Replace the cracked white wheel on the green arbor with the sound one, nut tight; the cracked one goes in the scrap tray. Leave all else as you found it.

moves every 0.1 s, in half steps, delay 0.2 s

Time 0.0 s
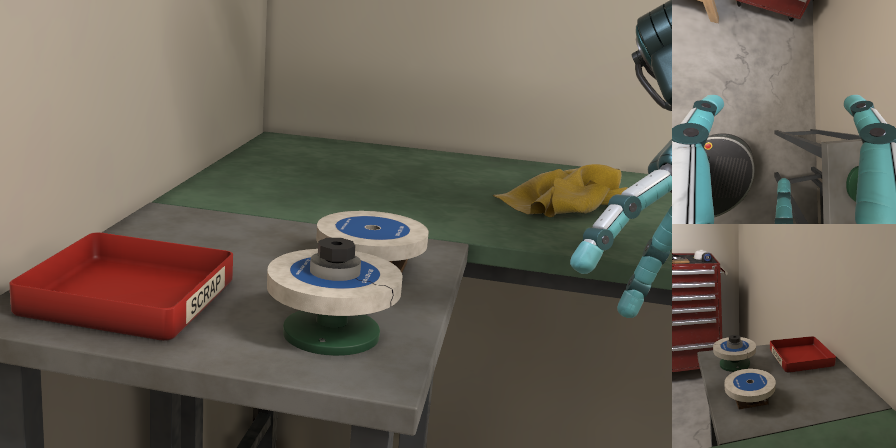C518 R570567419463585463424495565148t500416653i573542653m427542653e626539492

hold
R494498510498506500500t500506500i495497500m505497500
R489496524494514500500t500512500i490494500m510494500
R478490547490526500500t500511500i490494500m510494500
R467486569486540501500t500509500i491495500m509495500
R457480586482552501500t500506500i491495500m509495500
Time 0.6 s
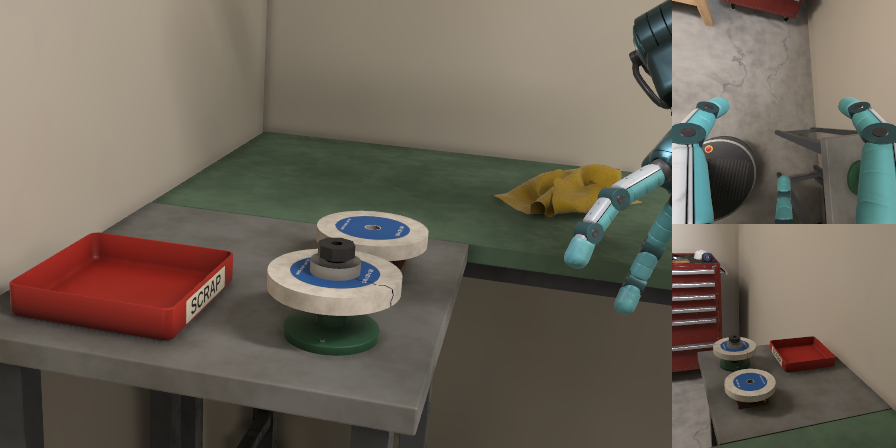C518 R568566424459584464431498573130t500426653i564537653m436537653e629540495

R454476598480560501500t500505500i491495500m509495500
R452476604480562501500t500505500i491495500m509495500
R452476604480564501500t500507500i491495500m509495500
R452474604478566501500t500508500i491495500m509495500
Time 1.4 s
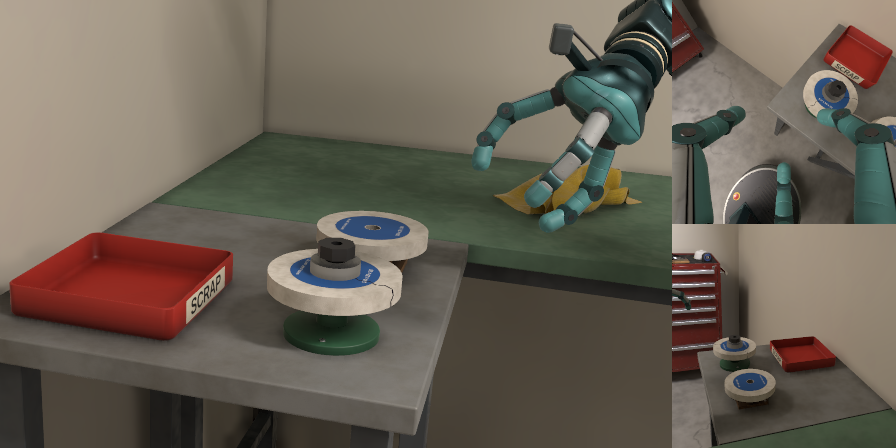C518 R549556465437576485506525597089t500442653i544525653m456525653e647539501

R458478610472562505500t500508500i495497500m505497500
R461478612470560507500t500511500i496498500m504498500
R463478612470558509500t500501499i498499499m502499499
R464478606470552511500t500508498i488493496m512493496
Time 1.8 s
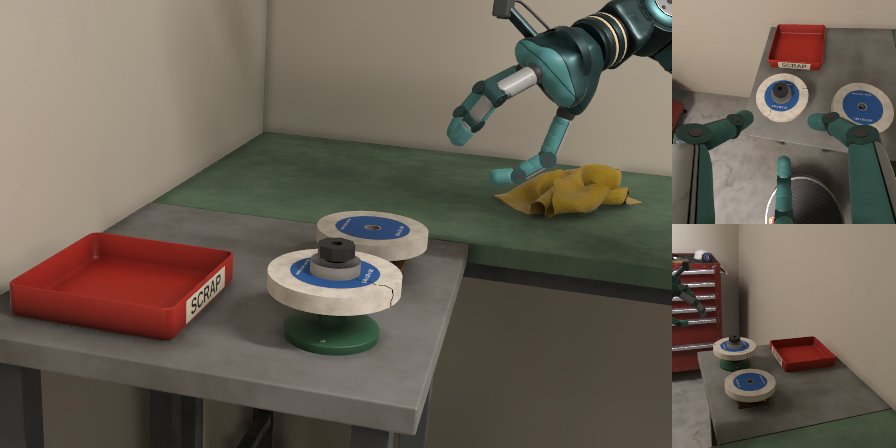C518 R540551488431573499546545577069t500452653i535520653m465520653e650538498

R468482593474544511500t500503500i499500500m501500500
R475486573480534511500t500504501
R484488551486522509500t500502500i501501501m499501501
R491492526492512504500t500502500i503502500m497502500
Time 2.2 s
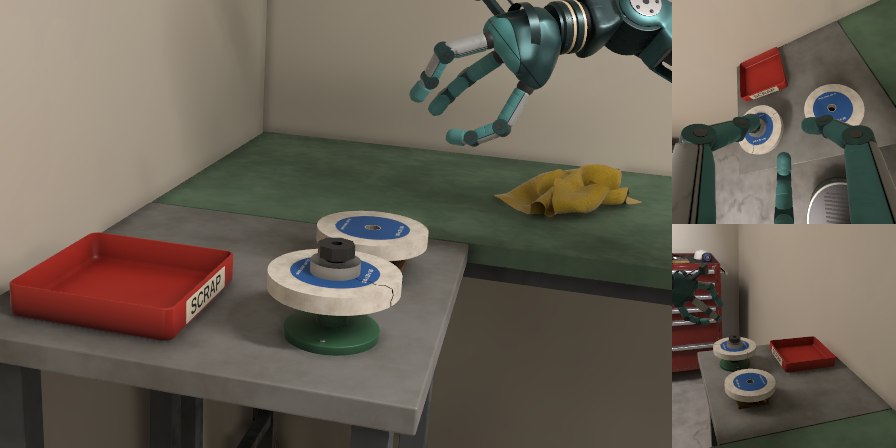C518 R533547510428569509564562545055t500459652i529517652m471517652e647539495

R496496510i502501500m498501500
hold
hold
hold
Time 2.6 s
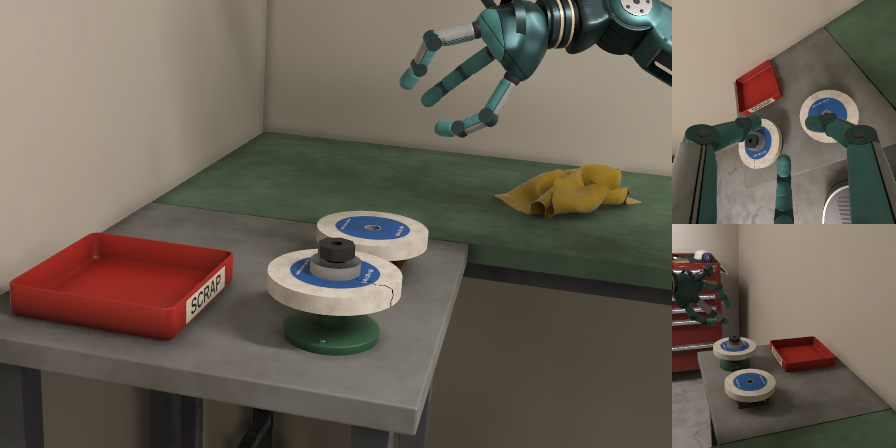C518 R532546515427567511566566537059t500461652i533519652m467519652e645539495

B504500504
B514500516
B529501532
B542502547
R486506502 B552503557
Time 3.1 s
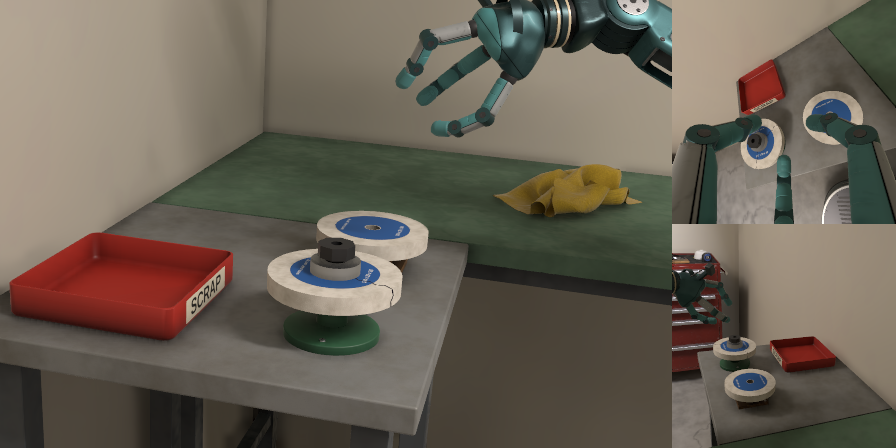C518 R529545512426567509564566539060t500461652i533519652m467519652e643539496

B559503563
B562504566
R501500496 B560504565
B554503559
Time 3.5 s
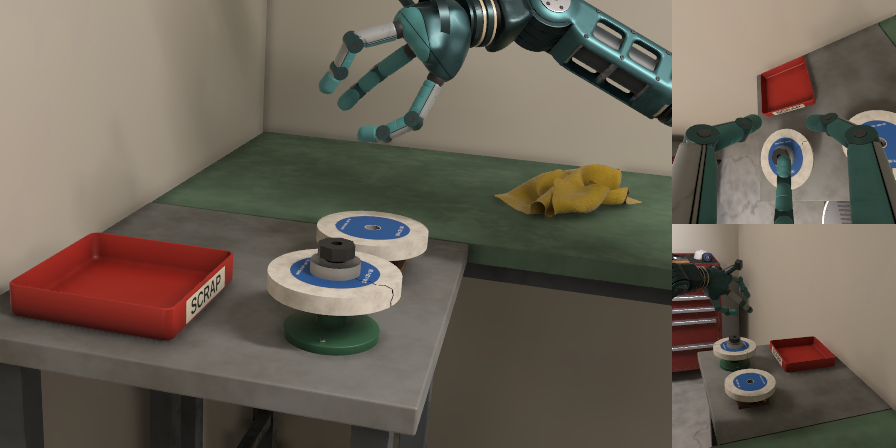C518 R504546499426567496557566549060t500461652i533519652m467519652e623539502

B546502549
B535502538
R506498502 B522501524
hold
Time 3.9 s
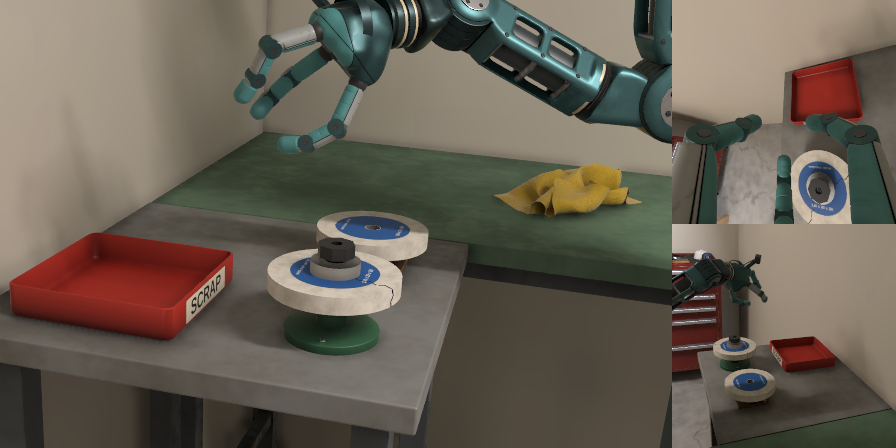C518 R483546481428567484548565559060t500461652i533519652m467519652e599539504

R509496503
hold
hold
hold
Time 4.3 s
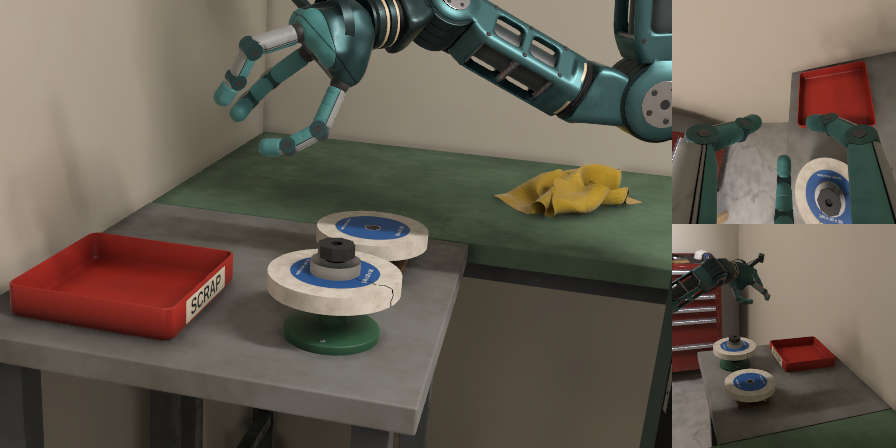C518 R481546479428567482546566560060t500461652i533519652m467519652e593539504

R492502499
hold
hold
hold
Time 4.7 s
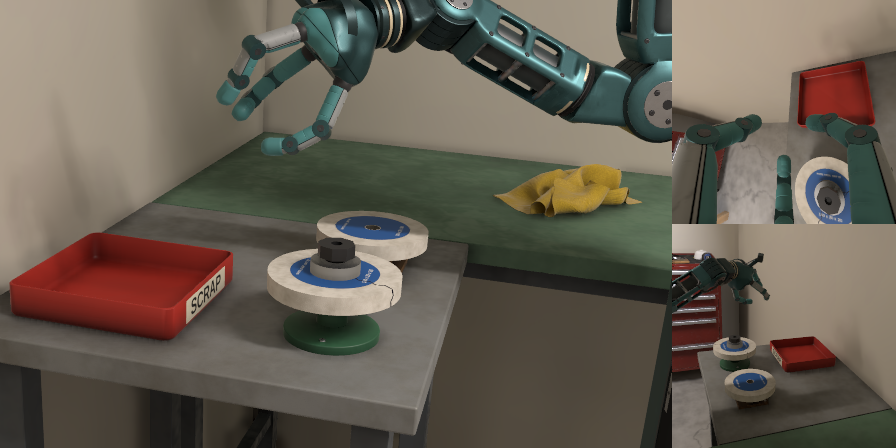C518 R480546479428567482546566560060t500461652i533519652m467519652e593539504

R502500501
R500514500e500514500
R498532499e500532500
R498544499e500544500
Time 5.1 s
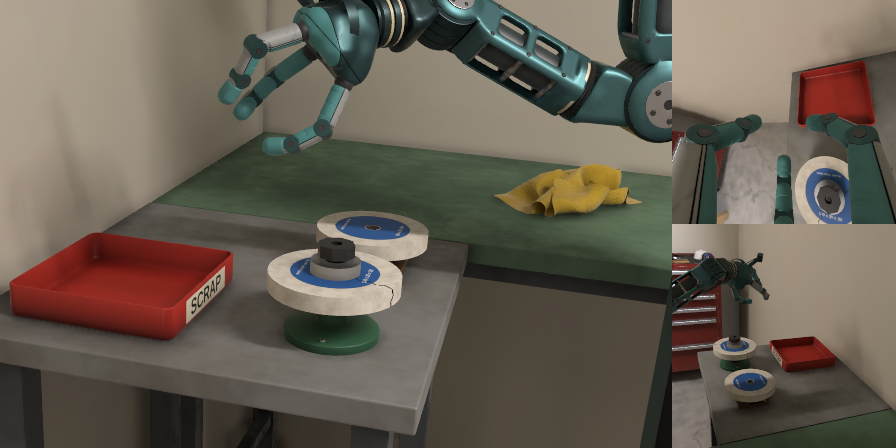C518 R481546479428567482546566560060t500461652i533519652m467519652e593539504

R500540500e498544499
R502530501e498534499
R502516501e500518500
hold
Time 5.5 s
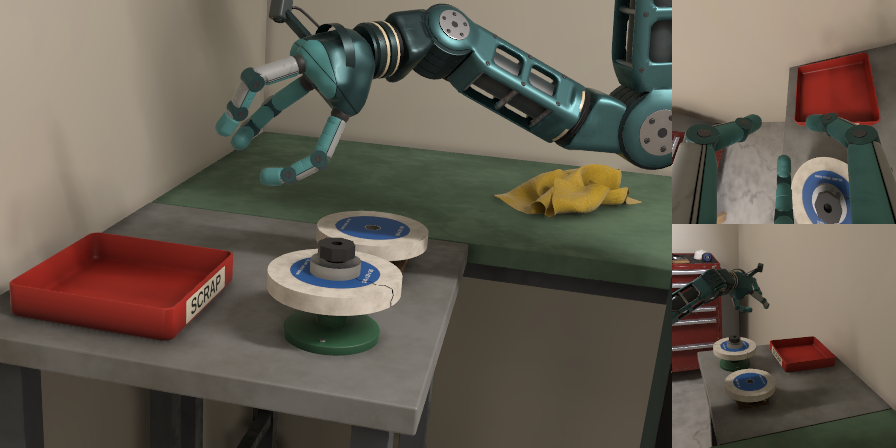C518 R481555479428567482546566560060t500461652i533519652m467519652e593547504

hold
R500498500501502492500t500502500i498499500m502499500
R504498500503504482500t500503499i496498499m503498499
R513500500505506476500t500508498i490494497m510494497
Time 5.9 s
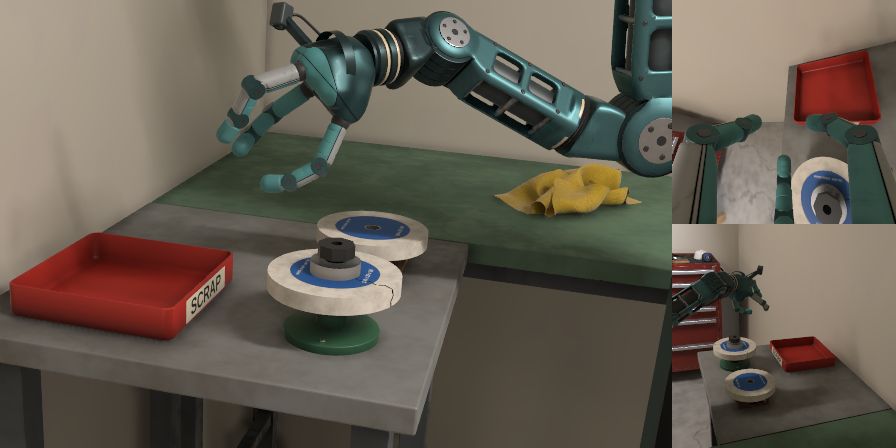C518 R481556479428567482547565560060t500461652i533519652m467519652e593549504

R520506503503506474500t500502500i498499500m502499500
R526508503504508472500t500499501i502501501m498501501
R533512504505508470500i505503502
R538518506504508467500
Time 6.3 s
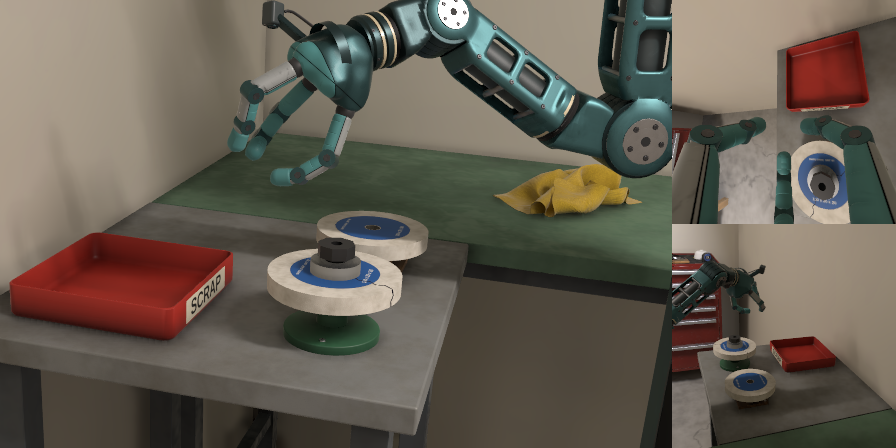C518 R485556479441579487560555559048t500466652i527516651m473516651e589550504

R542522507504508467500
R543524505504508465500
R543526505506508466500
R540530506506508468500
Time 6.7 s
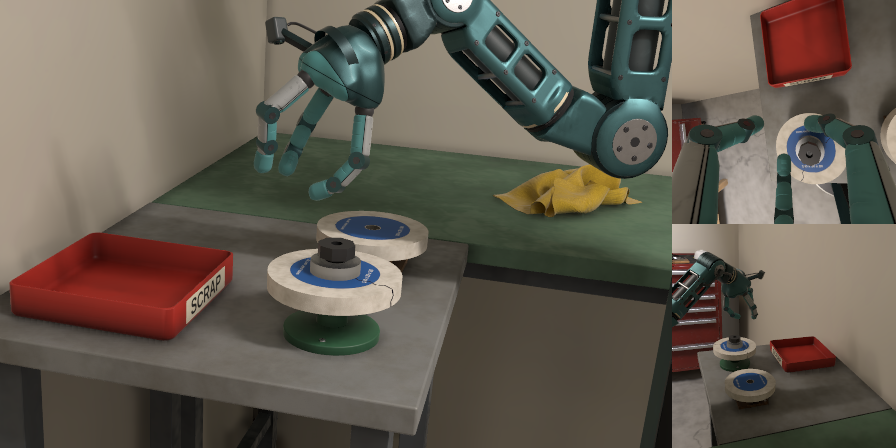C518 R494561481460591492574537556055t500464652i531518653m469518652e585550504

R537534505506508468500
R528536504503508469500
R520538503504506472500
R512538502503506475500
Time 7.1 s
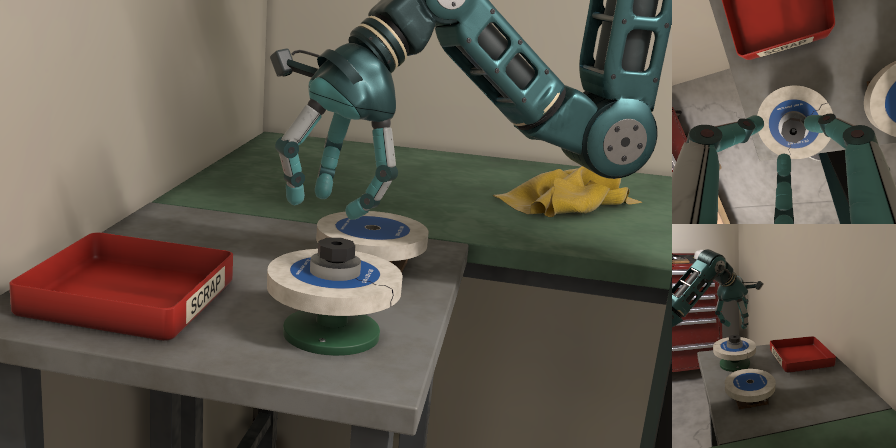C518 R503568482483598498584516552055t500464652i531518653m469518652e582550503

R504536500503504480500
R502540501502502488500
R500540500t500503500i497498500m502499500
R500528500t500508500i492496500m507496500
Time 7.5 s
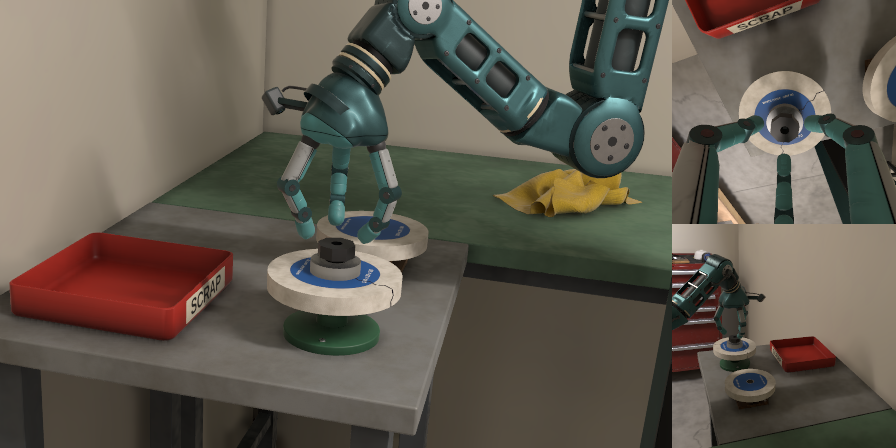C518 R505576482499600500587500549055t500464652i531518653m469518652e578550503

R502514501t500512500i489494500m510494500
Rt500510500i491495500m510494500
Rt500507498i491495497m509495497
Rt500515493i481489490m518490490
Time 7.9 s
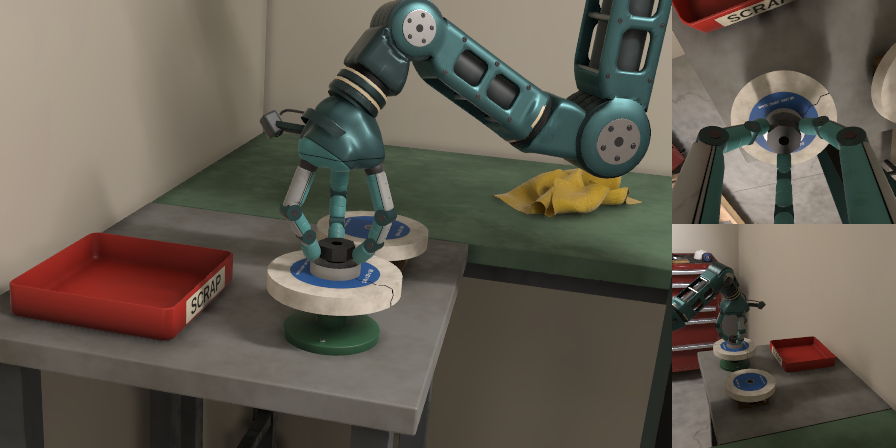C518 R505581482500600500587500549039t500473653i524514653m476514652e580550503

Rt500523488i472484482m528484482
R500500500500498500500t500524487i471483481m529483481
R500498500500488500500t500525487i470483480m530482480
R502498501500470500500
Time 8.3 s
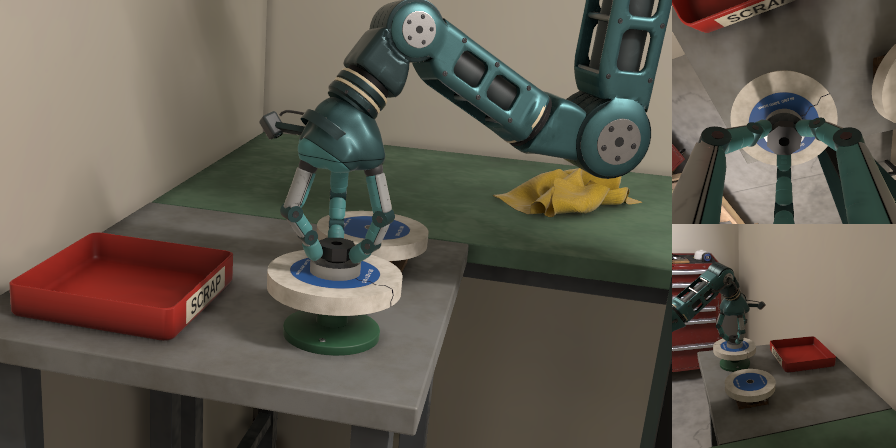C518 R505581482500600500587500549034t500475652i521512652m478513652e580550503

R501498503500442500500i470483480m531482480
R501498503500418500500
R501498503500408500500
R501498503500412500500
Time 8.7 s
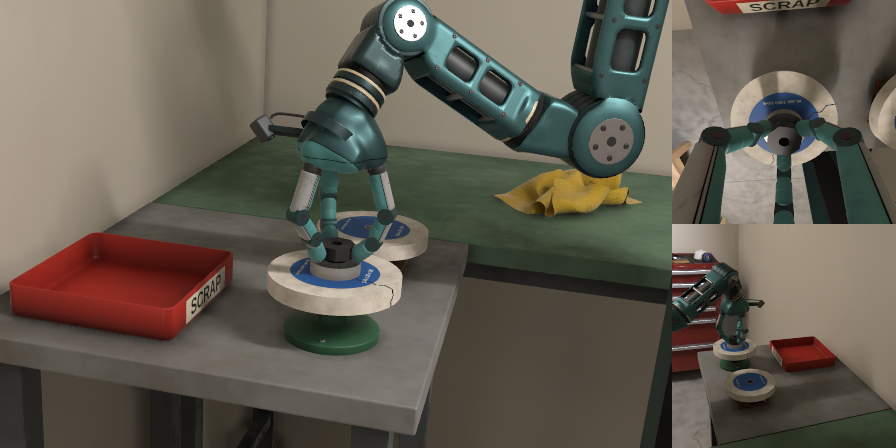C518 R505581482500600500569500572033t500475652i521512652m478513651e578550503

R501498503500444500500
R501498503500478500500
hold
hold
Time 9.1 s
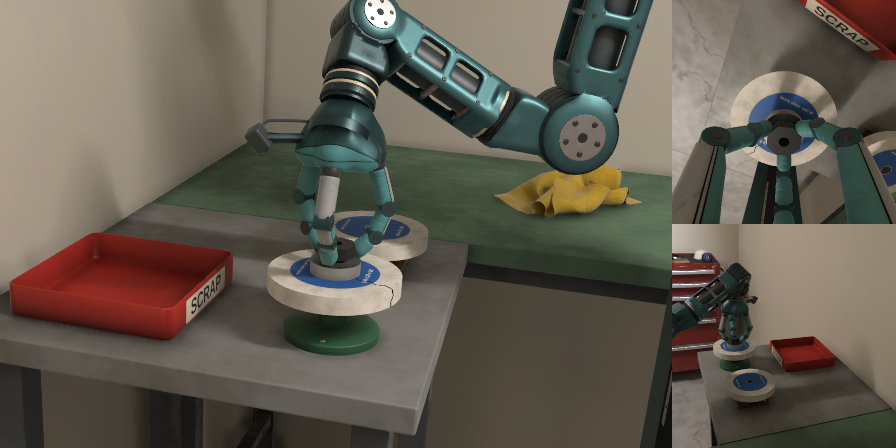C518 R505581482499600500526500597033t500475652i521512651m478513651e571549503

R502498505t500513495i484491492m517490492
R504498508t500501500i499500500m501500500
R504498508501506498500t500499500i501500500m499500500
R505498510501514498500t500499500i501501500m499501500
R506500513500520500500t500499499i501501500m498501500
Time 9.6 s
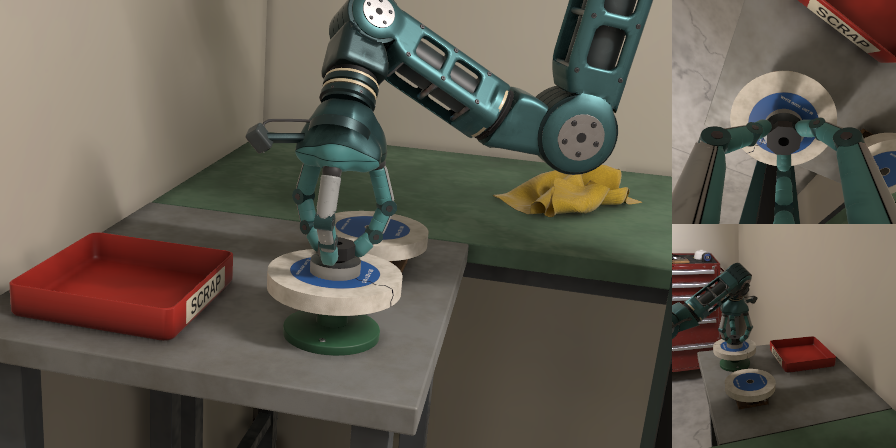C518 R505581482499600500525500597035t500474652i521512652m477513652e571549503

R508500514500522500500t500500499i502501500m498501500
R508500514500520500500t500495499i508505500m493504500
R510502514501516498500t500494499i509505500m492505500
R521502512503510499500t500495498i508505500
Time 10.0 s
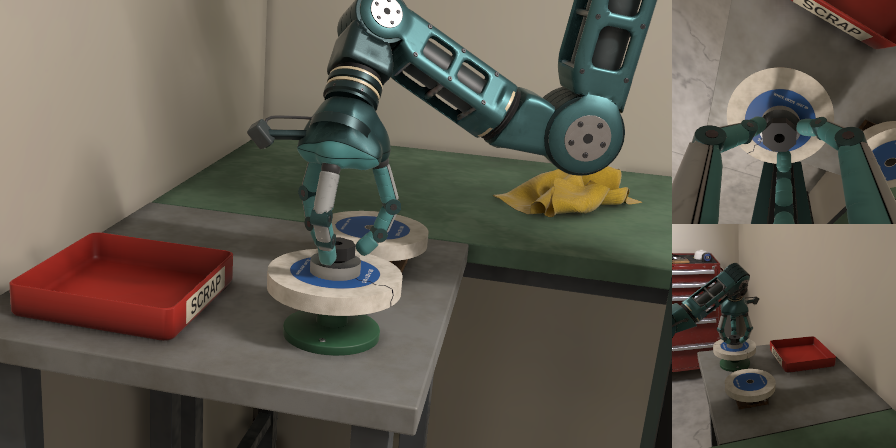C518 R506581484500600499537501593042t500467653i523513652m475514652e573550503

R535500509t500498499
R542500513t500502499
R538500523500500500500t500505499
R526500533t500507499
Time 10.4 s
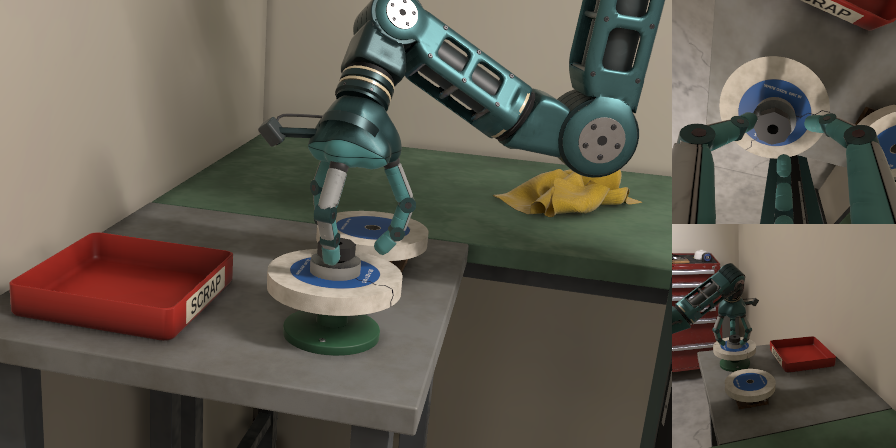C518 R510581486500600500543500590063t500456652i532519652m468519652e578550503

R509500544t500509499
R489500547t500510499
R466500545t500509499
R451500529
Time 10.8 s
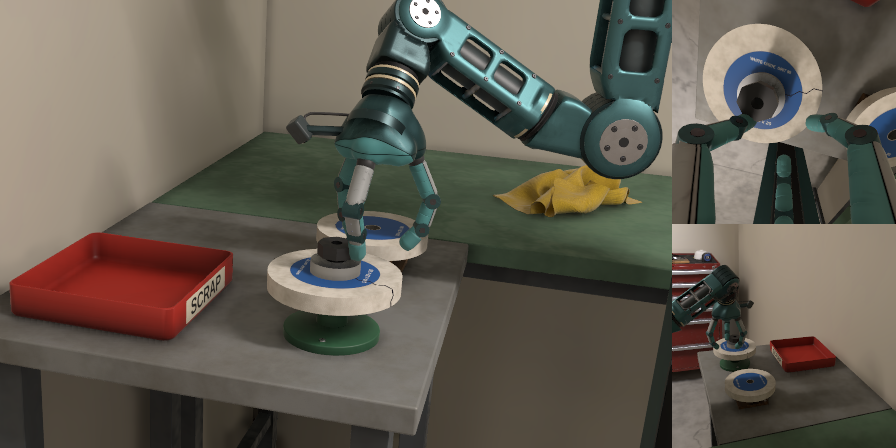C518 R516581491500600500542500591063t500457652i533519652m467519652e584550503

R448502508t500499501
R456502486t500497501
R467500473t500495502
R485498465t500495502
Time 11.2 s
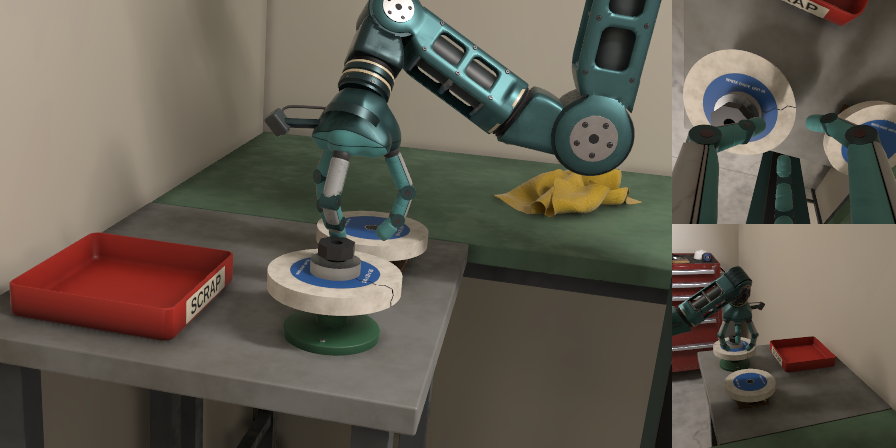C518 R507581497500600500543500590056t500467651i533519652m467519652e574550504

R500498460t500494502
R517500459t500494501
R530502466t500495501
R543502477
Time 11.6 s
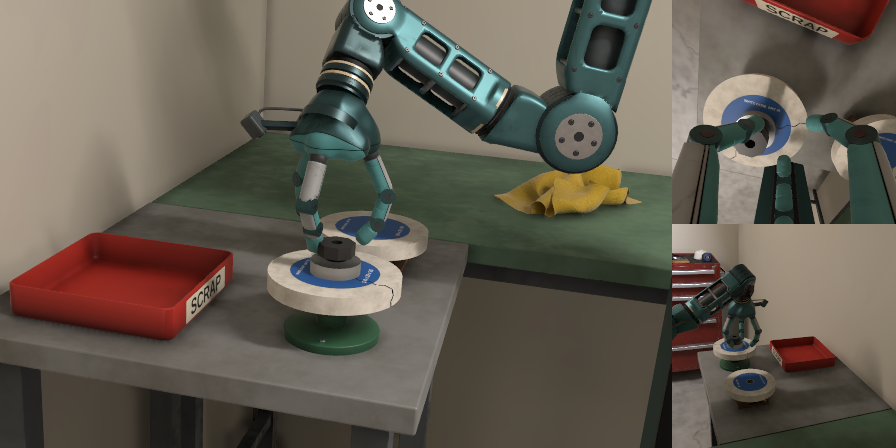C518 R503580491500600500544500590058t500464653i533519652m467519652e572549504

R548500490
R547500507t500504499
R538500523t500506499
R525500537t500507498
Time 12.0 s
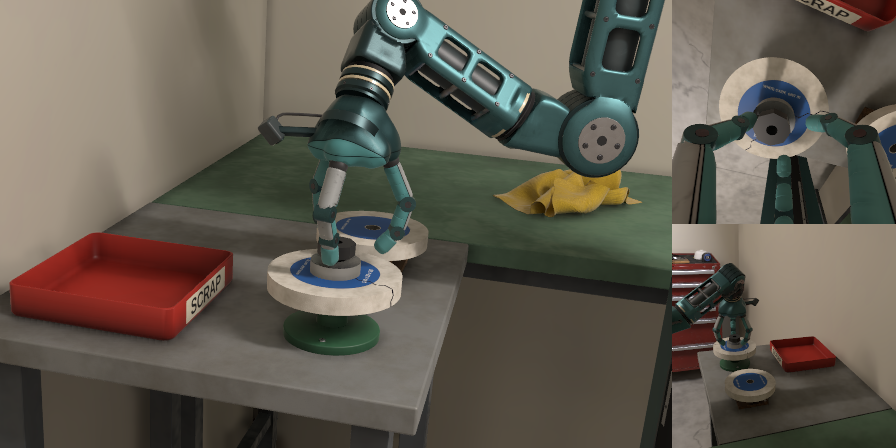C518 R510581486499600500543500590064t500455654i533519652m467519652e578550503

R509500544t500508498
R487500546t500509498
R466498545t500507499
R453500529
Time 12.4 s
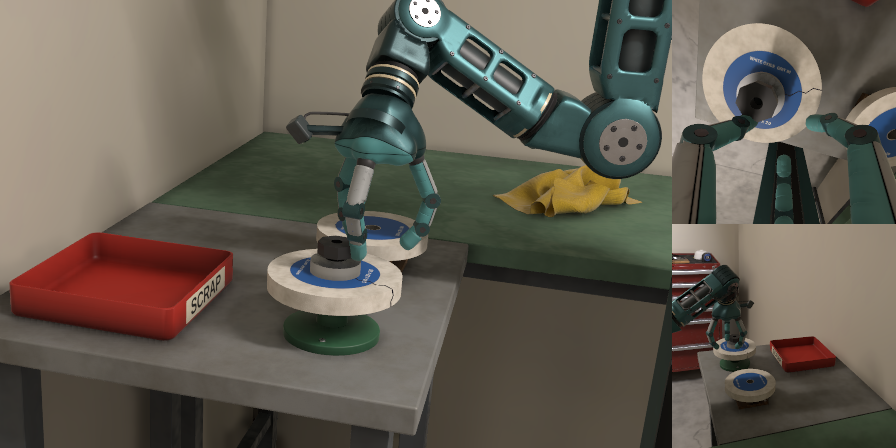C518 R516581491500600500542500591062t500458653i533519652m467519652e584550503

R450502509t500497501
R455500488t500496501
R467498473t500494501
R484498462t500495501
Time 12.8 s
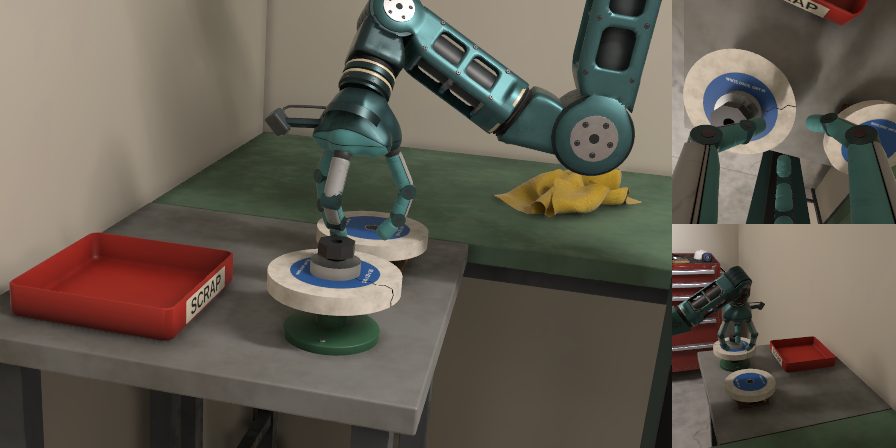C518 R508581497500600500543500590055t500468651i533519652m467519652e576550504

R500500460t500494501
R516500461t500494501
R531500467t500495501
R543500477
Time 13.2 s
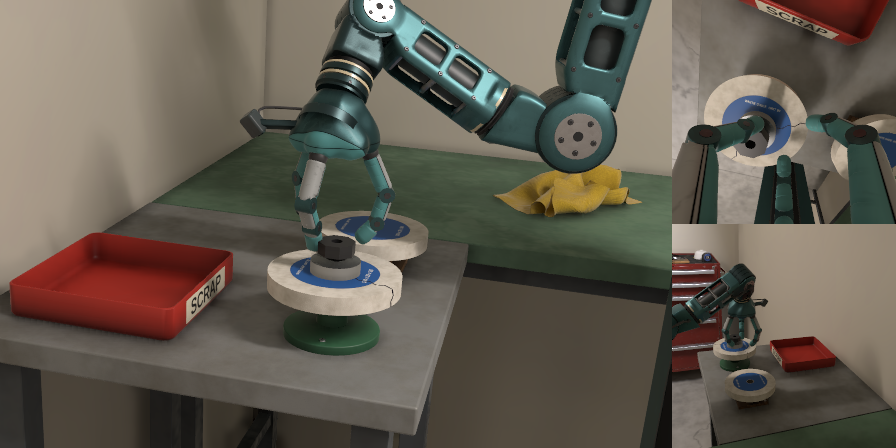C518 R503580490499600500544500590059t500462652i533519652m467519652e573549504

R548500490
R547500507t500504500
R538500523t500506499
R523500536t500507499
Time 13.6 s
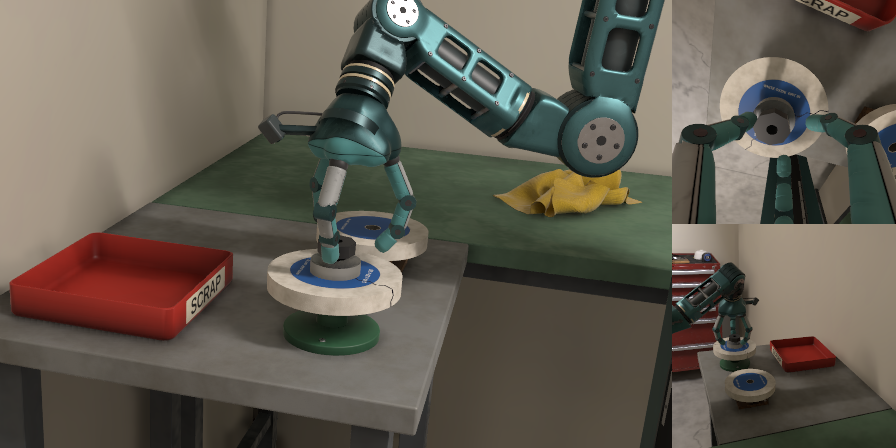C518 R510580486500600500543500590064t500455653i533519652m467519652e578550503

R509500544t500508499
R489500547t500509499
R468500546t500508499
R450500531
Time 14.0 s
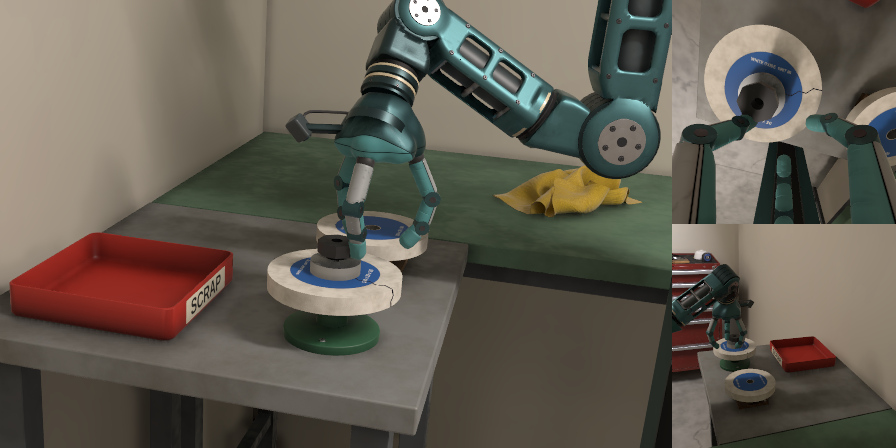C518 R516580491500600500542500591062t500458653i533519652m467519652e583550503

R447502510t500498500
R455502488t500495500
R467500473t500494501
R485498465t500494501
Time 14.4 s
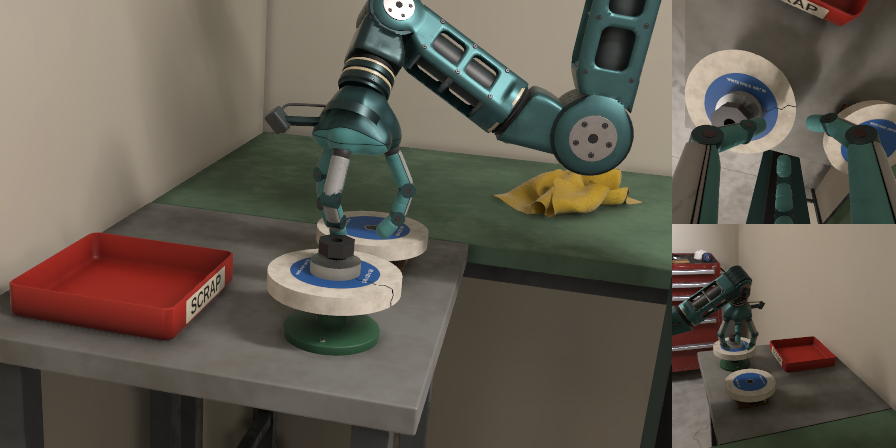C518 R508580497500600500543500590055t500468651i533519652m467519652e575550504

R502498460
R516498461t500494501
R531500467t500496501
R543500477
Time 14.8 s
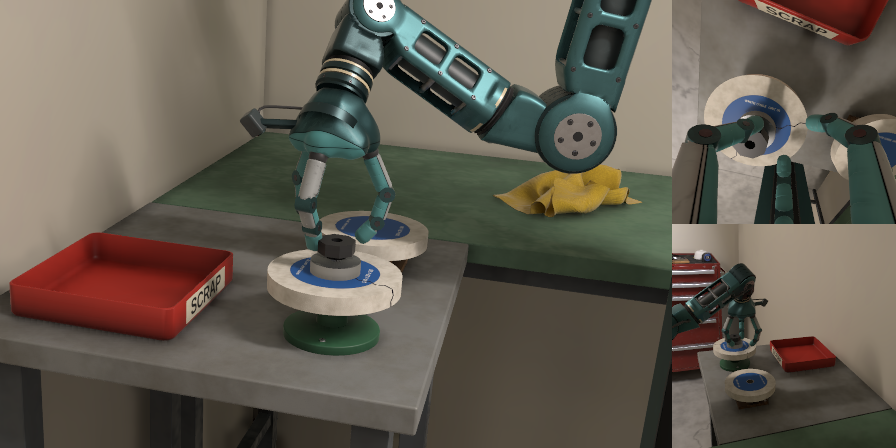C518 R503580491500600500544500590059t500463652i533519652m467519652e572549504

R548500490t500502500
R546500509
R538500523t500506499
R523500536t500507499
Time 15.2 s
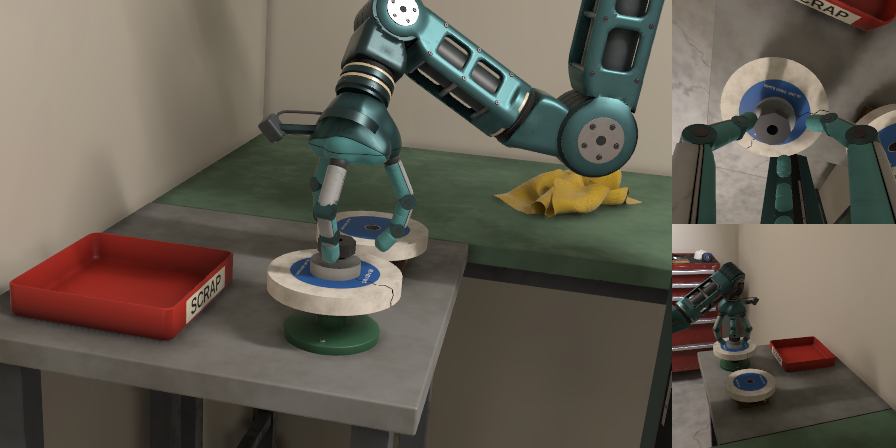C518 R510580486500600500543500590063t500456653i533519652m467519652e578550503

R509500546t500508498
R489500547t500509498
R468498546
R452500531
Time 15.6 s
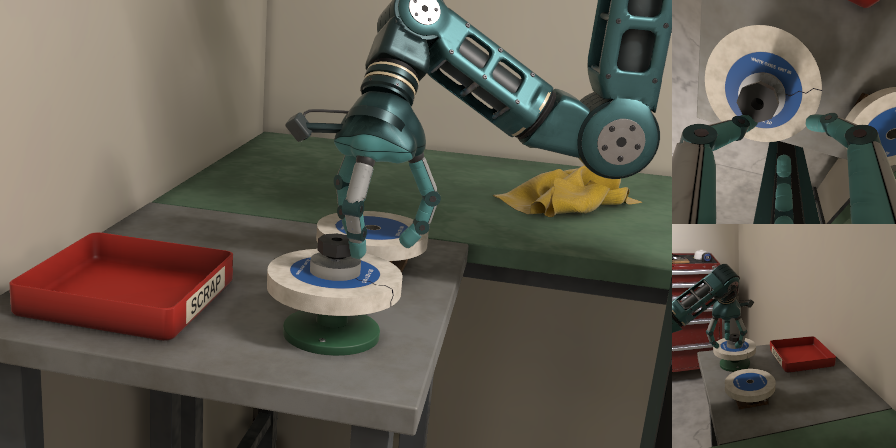C518 R516580492500600500542500591060t500461652i533519652m467519652e582550503

R447502510t500498501
R455502488t500496501
R468498471t500494502
R485498465t500495502
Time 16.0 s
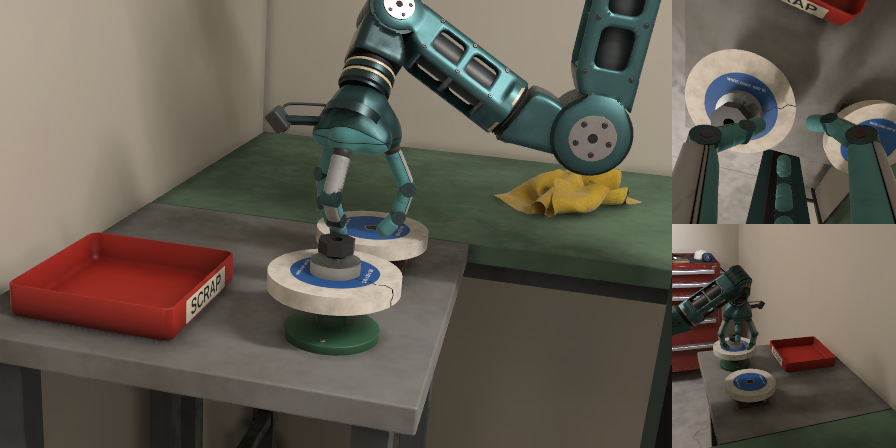C518 R508580497500600500543500590055t500468651i533519652m467519652e575550504

R500500460t500494502
R516500463t500494501
R529500468t500495501
R527500480
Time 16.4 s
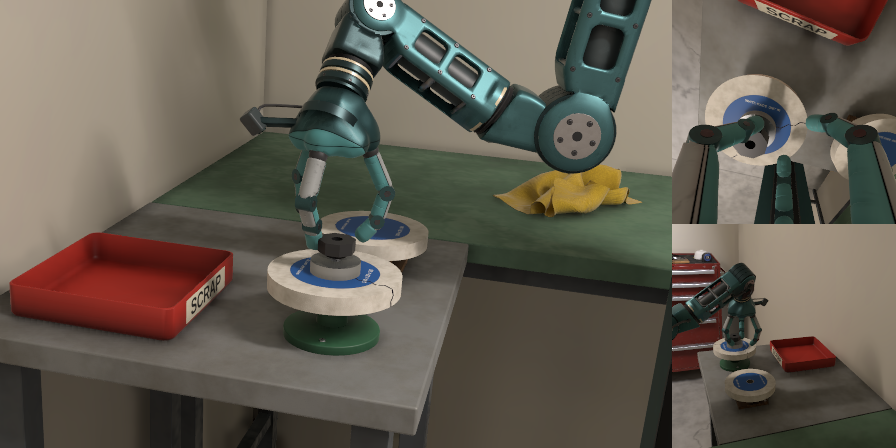C518 R503580490500600500544500590059t500462653i533519652m467519652e572549504

hold
Rt500503499
Rt500504499
Rt500505499
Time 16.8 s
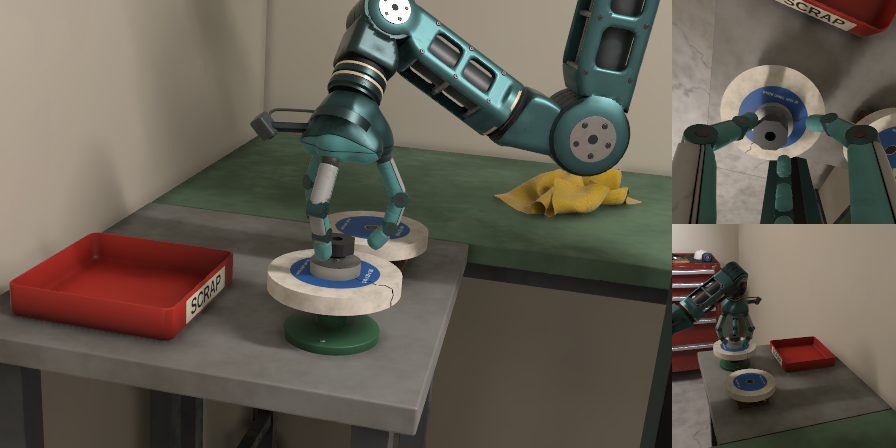C518 R507580486500600500544500590063t500457654i533519652m467519652e575550503

R506500502t500506499
R523500500t500506498
R540500502t500507498
R545500510t500508498
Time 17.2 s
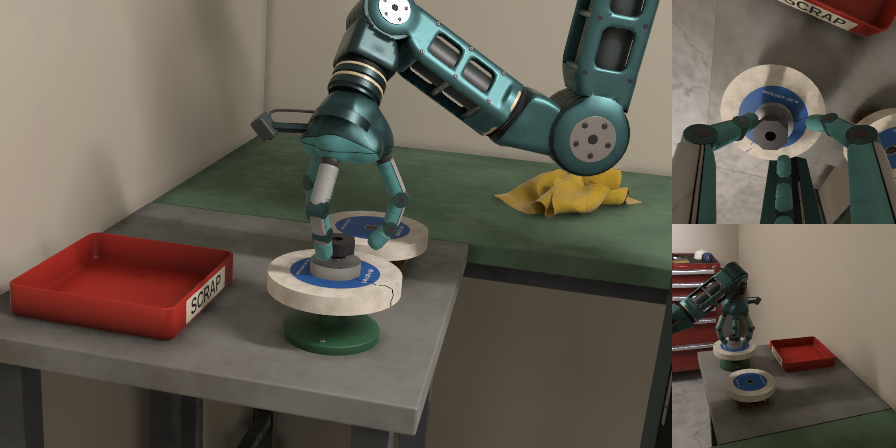C518 R507580486500600500543500590063t500457653i533519652m467519652e575550503

R540500525t500509498
R527500538t500510498
R509500546t500510499
R487500546
